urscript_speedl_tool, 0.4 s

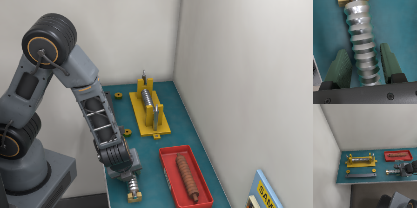R -33 870 808, 18 87 45, 93 -30 21, 46. Camera 898, 4 60 80, 100 -6 0

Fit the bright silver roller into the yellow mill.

speedl(in_tool([0.000, 0.000, 0.000, 0.01, 0.00, 0.00]), a=5)
rq_move(215)
